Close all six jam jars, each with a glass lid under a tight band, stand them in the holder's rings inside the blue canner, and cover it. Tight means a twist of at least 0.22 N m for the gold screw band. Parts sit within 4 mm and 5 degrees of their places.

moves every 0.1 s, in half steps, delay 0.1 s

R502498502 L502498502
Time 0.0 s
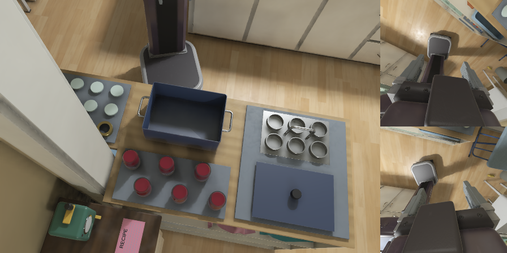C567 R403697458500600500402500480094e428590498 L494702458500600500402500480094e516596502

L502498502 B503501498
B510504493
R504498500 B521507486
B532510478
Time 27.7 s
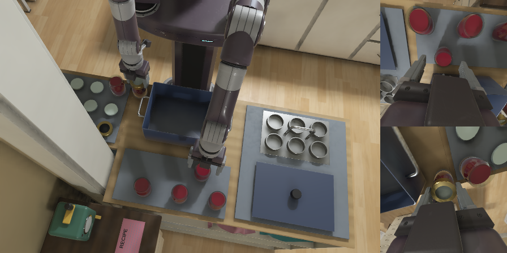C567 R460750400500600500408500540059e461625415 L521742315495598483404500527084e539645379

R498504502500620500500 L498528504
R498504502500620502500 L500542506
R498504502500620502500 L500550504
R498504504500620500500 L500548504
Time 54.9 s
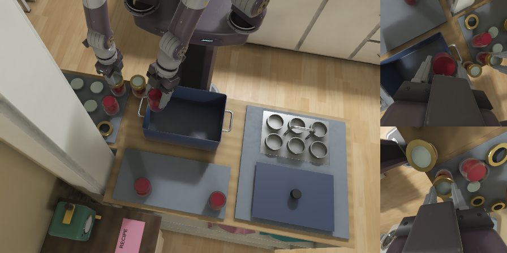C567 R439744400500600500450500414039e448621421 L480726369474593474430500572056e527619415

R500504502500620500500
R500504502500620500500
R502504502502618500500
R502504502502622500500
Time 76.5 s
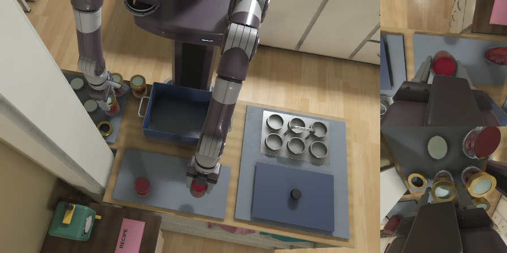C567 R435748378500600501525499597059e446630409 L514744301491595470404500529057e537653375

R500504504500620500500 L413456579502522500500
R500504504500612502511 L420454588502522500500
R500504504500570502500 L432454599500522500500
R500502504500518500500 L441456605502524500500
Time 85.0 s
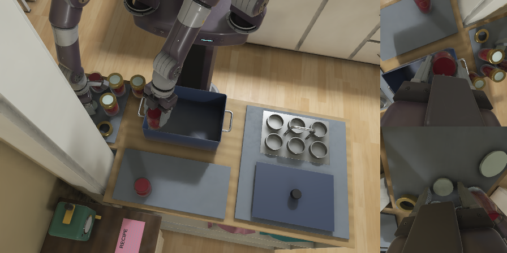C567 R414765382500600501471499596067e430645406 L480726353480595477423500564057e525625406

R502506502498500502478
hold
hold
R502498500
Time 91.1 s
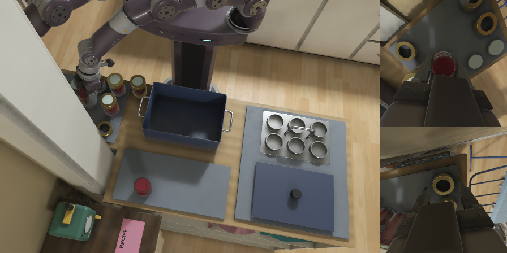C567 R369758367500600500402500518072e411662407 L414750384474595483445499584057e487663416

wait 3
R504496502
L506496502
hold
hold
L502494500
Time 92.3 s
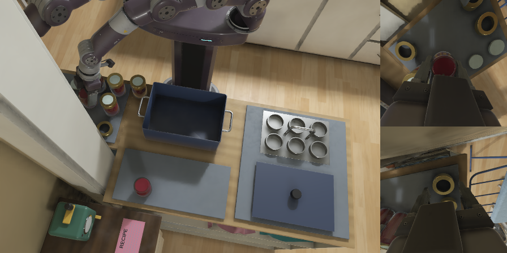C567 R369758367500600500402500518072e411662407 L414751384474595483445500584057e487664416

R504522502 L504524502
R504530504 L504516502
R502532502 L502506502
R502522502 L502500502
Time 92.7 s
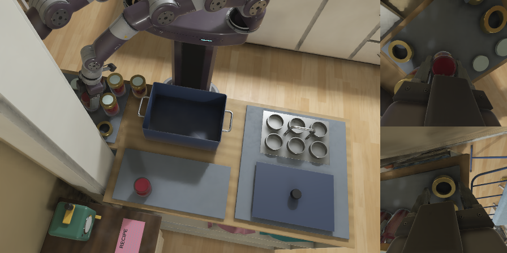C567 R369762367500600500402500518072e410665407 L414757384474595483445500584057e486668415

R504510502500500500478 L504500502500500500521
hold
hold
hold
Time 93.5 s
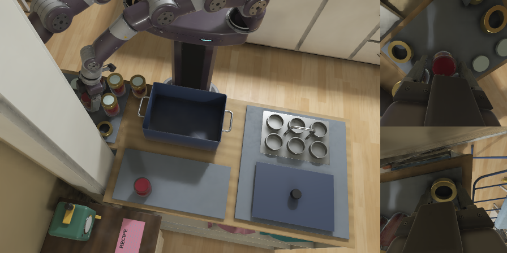C567 R369766367500600500402500518059e410668406 L414757384474595483445500584078e486668415

R505454506500494500500 L517408489498498500500
R514426523500474500500 L538404473498494502500
R524410546500450500500 L562416455498490502500
R538420571500420500500 L581446439498488502500
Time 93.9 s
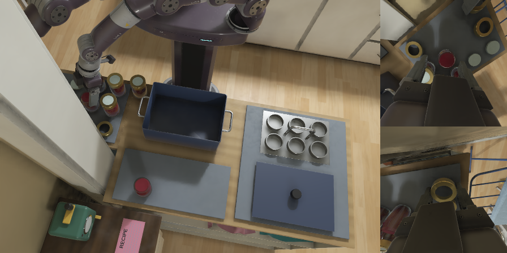C567 R370757369500600500400500510059e411659408 L418740380474595482444500583078e491654415

R551444591502396498500 L592474429498486504503
R561466589502388498500 L593496421498484504500
R569476582502384498500 L589508415498484502500
R579480567502384500500 L582514410496484502500
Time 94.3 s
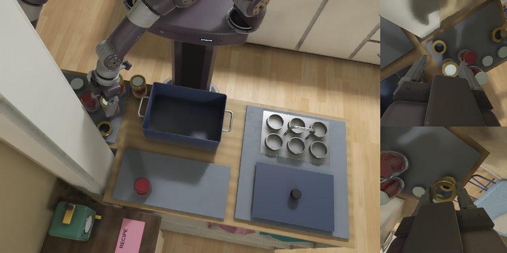C567 R380745386499600499418499443059e417639419 L436733365473594478436499576081e502642409

R588480557502384500500 L576514402496484502500
R594480548502386498500 L571512400496484504500
R599480540502384498500 L565512395496482504503
R598482532502392498500 L557512390494482503500
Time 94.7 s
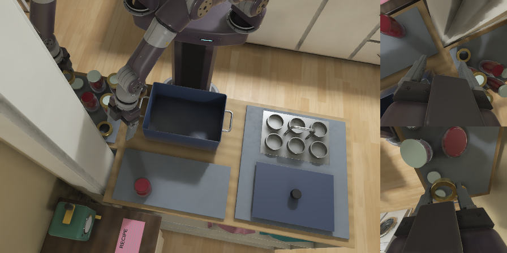C567 R398741398499600500489500401059e428627426 L452737344474593473427499569081e509644398

R588484525500406498500 L553512388494484501500
R565488517500430498500 L550512388494484501500
R543492512500456498500 L543512393494484503500
R523496508500478498500 L536510407494486503500
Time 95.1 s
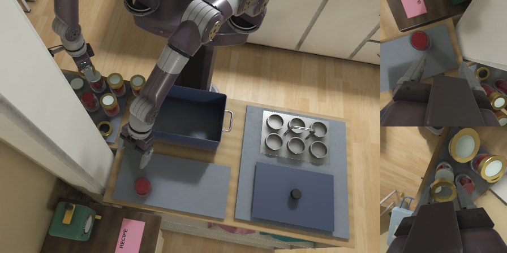C567 R416738403499600500554500416059e438621429 L463740320476591468420500559084e514654387

L528506426494490501500
L520504448496494502500
L513502467496496502500
Re495496492 L507498483e502520494
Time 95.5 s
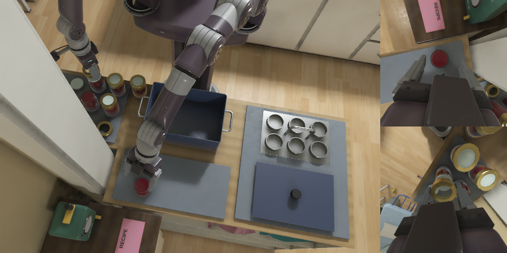C567 R419738404500600500562500422059e440620430 L468742303477590464415500553084e517666379

Le500510498
R502498500
hold
hold
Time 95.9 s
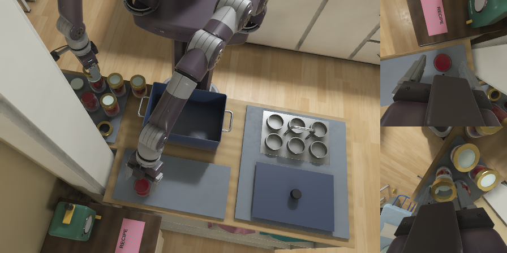C567 R419738404500600500562500422059e439620429 L469742301477590463415500552084e517668378

hold
R502512500
R502524500
R502526502
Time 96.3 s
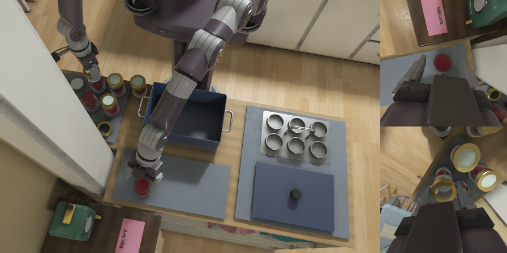C567 R419740404500600500562500422059e439620428 L469742301477590462415500552084e517668378

R502520502
R502514502
R504512502
L504498502
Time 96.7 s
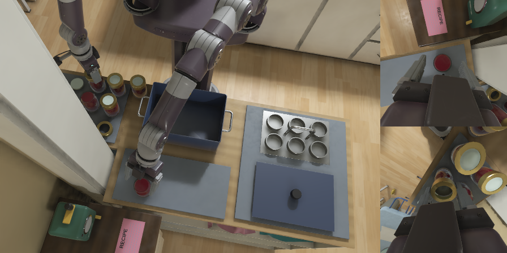C567 R418745404500600500562500422059e436624426 L469742301477590462415500552084e517668378

hold
hold
hold
R502506502
R502514502500508500500
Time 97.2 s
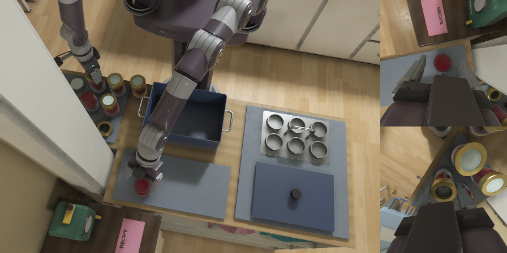C567 R419745404500600500562500422059e436624425 L469742301477590462415500552084e517668378

R502512500500548500500
R502506502500594500500
R502502502500616500500
R502502502500620500500
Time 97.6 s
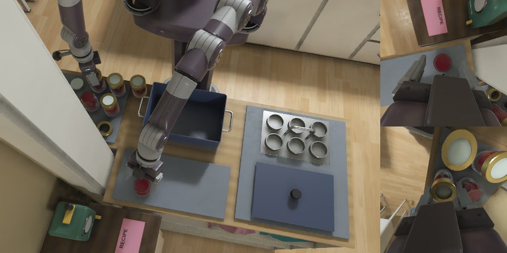C567 R419747404500600500520500402059e435626424 L469742301477590462415500552084e517668378

R502502502500620500500
R502502502500620500500
R502502500500620500500
R502502500500618500500
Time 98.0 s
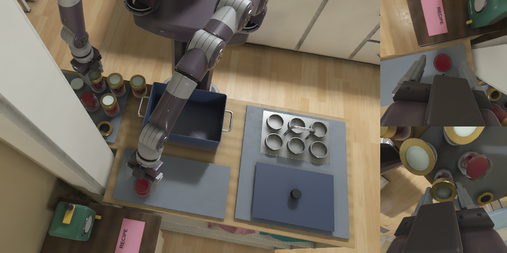C567 R419748404500600500435500424059e435626424 L469742301477590462415500552084e517668378

R502502500500618500500
R502502500500620500500
R502502500500620500500
R500502502500620500500
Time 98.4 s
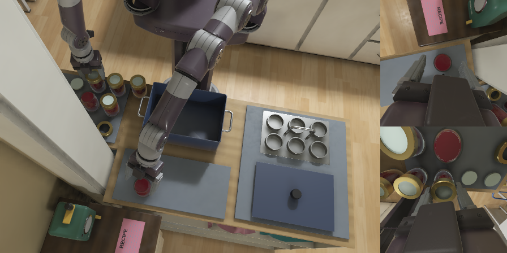C567 R419748404500600500400500503059e435626423 L469742301477590462415500552084e517668378

R500502502500618500500
R500502502500620500500
R500502502500618502500
R500502502500622502500 L500500502
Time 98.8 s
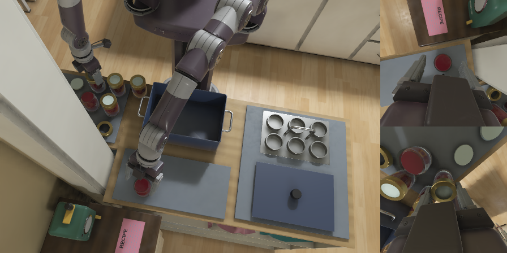C567 R419748404500600500439500580059e434626423 L469742301477590462415500552084e517668378

R500502502500618500500 L500512504
R500502502500620500500 L500528504
R500502504500618500500 L502544504
R502502504502620500500 L502552504500500500500
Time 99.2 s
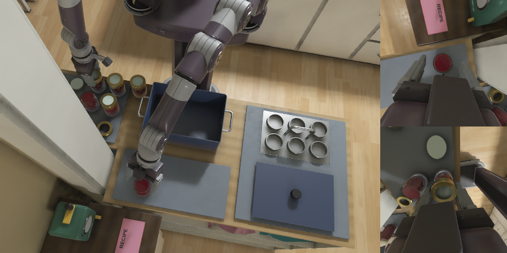C567 R419748404500600499535500594059e434626423 L469748301477590462415500552084e517672378

R502502504502620500500 L502548504
R502502504502620500500 L502538504
R502502504500620500500 L502524504
R502502504500610500510 L502510502500500500465
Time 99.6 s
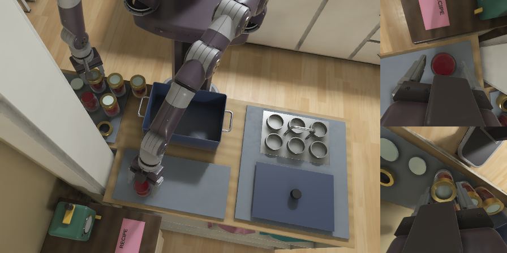C567 R418748403500600500591500542059e434627423 L469757301477590463415500552084e517678377

R502502504502570500500
R504502504502524500500
hold
R502496502500492500500
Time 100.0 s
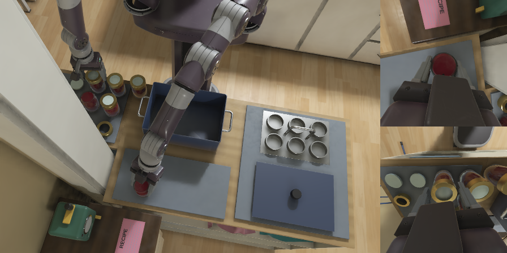C567 R418749404500600500600500500069e434627423 L469757301477590463415500552057e517680377

R502496502500450500500 L502498502500500500491
R502496502500406500500
R502494502498384500500
R502492500498380500500 L502496504
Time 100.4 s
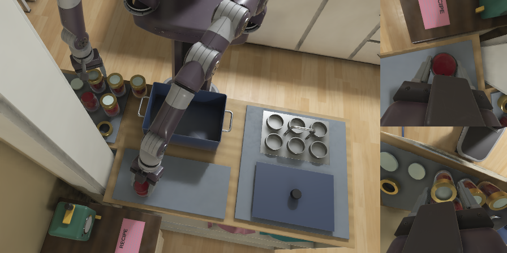C567 R418748404500600500589500546069e434627423 L469757301478590463415500552057e517680377

R502490500500380500500 L499482508
R502484502500382500500 L493464517500502502500
R502482502500382500500 L474448544498508502500
R502482504500382500500 L458444575500514500500
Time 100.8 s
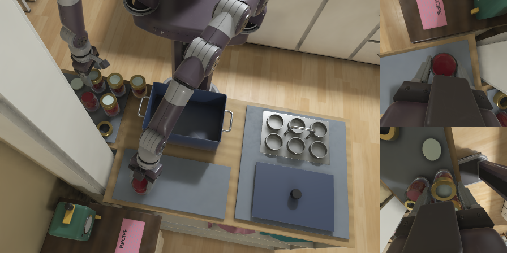C567 R418746404500600500519500598069e435625424 L467753303476590463415500553057e516675378

R502482504500380500500 L446446596500516500500
R502482502500382500500 L443452604500518500500
R504488500500382500500 L452454612502518500500
R504496500500384500470 L468454618502520500500
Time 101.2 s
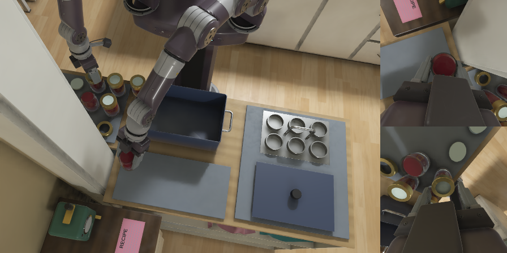C567 R418743404500600500435500576069e437623426 L456743324472589465423500563057e512657388

R504498502500382500500 L484452621502520500500
R502498502500380500500 L496452624502520498500
R502498502500380500500 L504454623502520498500
R502498502500380500500 L510458619502518500500
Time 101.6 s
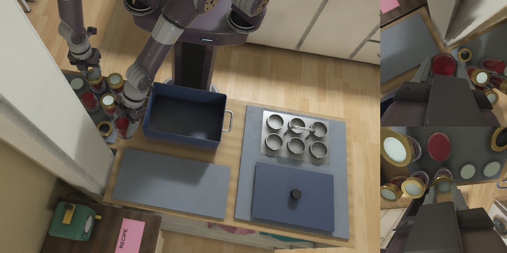C567 R418743404500600500400500497039e437623426 L453733350468590470433501574057e512640402

R502498502500380500500 L513464603502514500500
R504498502500382500500 L515470584502512500500
R504500500500382500500 L511478559502510500500
R502502500498390500500 L507486539
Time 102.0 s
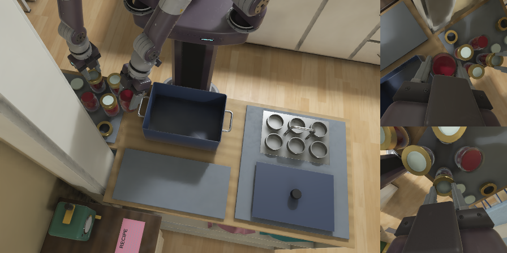C567 R419743404500600501440501420039e437623426 L456727370464590474441500580057e517628414

R500502500498432500500 L504490518500502498500
R502500502500476502500 L503494508500502500500
R502498502500496502500
hold
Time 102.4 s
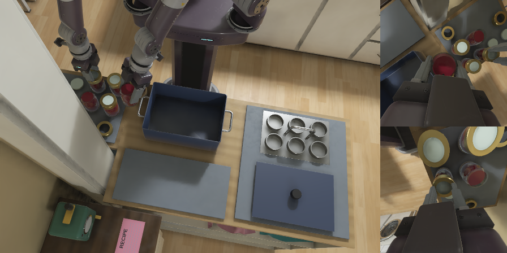C567 R418743404500600500478500402039e436623426 L456726374464590475442500582057e518626417

hold
R504502502
R502506502500508500500e498504500 Le494496496
R502506502500550500500
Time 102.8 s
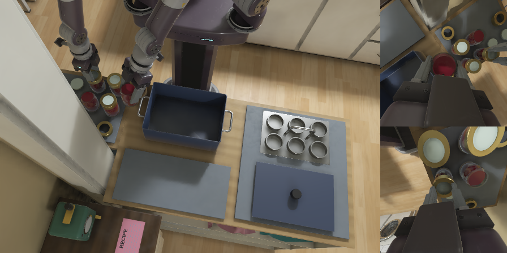C567 R419744404500600500477500403039e436623425 L457725374464590475442500582057e519626417

R502504502500596500500
R502504502500616500500
R502504502500620500500
R502504502500620500500
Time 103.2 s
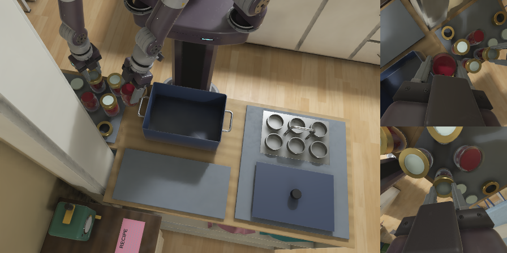C567 R419744404500600500421500439039e436624426 L457725374464590475442500582057e518625416

R502504502500622500500
R502504502500618500500
R502504502500620500500
R502504502500620500500
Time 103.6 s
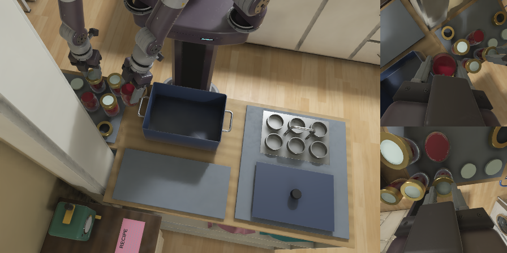C567 R419744404500600500403500524039e436624426 L457725374464590475442500582057e518625416

R502504502500620500500
R502506502500620500500
R502506502500620500500
R502508502500620500500
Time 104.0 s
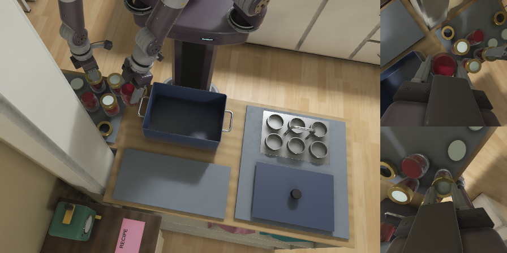C567 R419744404500600500469500595039e436624425 L457725374464590475442500582057e518625416

R502512502500618500500
R500514502500622500500
R500518502500622500500
R500520502500620500500
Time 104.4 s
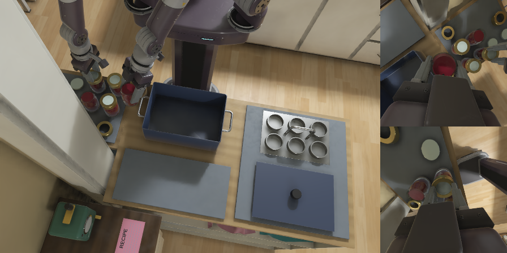C567 R419745404500600500546500589039e436624425 L457725374464590475442500582057e518625416

R500524504500618500500 L498498500
R500524504500620500500
R500524504502620500500
R502524504502620500500
